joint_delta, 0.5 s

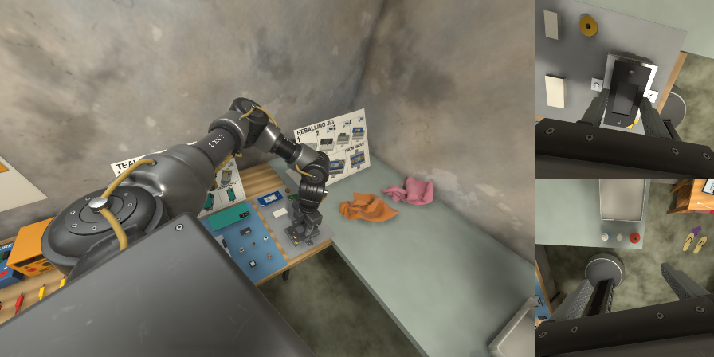R joints -23 145 26 110 -60 42 146, 460 -387 447, 0 0 -100, 0 -100 0, 110. L joints 83 33 -116 95 -60 -8 134, 503 273 45, 1 0 -100, -28 -96 0, 49. Torso joints 816. Base. Head 46 44. Camera 107 59 713, 50 52 -70, 72 -70 0

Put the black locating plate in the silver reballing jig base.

R501500500499499501499500 L496493481489522500497493
